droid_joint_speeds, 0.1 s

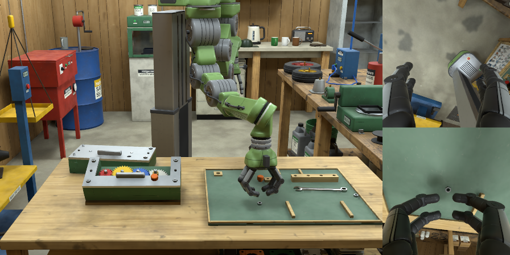R joints 54 8 59 31 142 112 60, 384 -629 911, 5 -10 -99, 88 48 -1, 21, tips 19 -18 130, 18 19 131, -18 18 131, -18 -18 131. L joints 92 -52 82 87 71 -160 109, 71 467 979, 0 0 -100, 66 -76 0, 126, tips 18 74 147, 18 -74 147, -18 -74 147, -18 74 147. Torso joints 767. Base. Camera 517 -1786 1498, -28 91 -31, 96 29 0

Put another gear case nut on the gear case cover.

[0.03, -0.02, 0.03, 0.01, 0.04, 0.01, -0.10, 0.83, 0.000, 0.000, 0.000, 0.000, 0.000, 0.000, 0.000, 0.000, 0.000, 0.000, 0.000, 0.000, 0.00, 0.00, 0.00, 0.00, 0.00, 0.00, 0.00, 0.00, 0.000, 0.000, 0.000, 0.000, 0.000, 0.000, 0.000, 0.000, 0.000, 0.000, 0.000, 0.000, 0.000, 0.000, 0.000, 0.00]
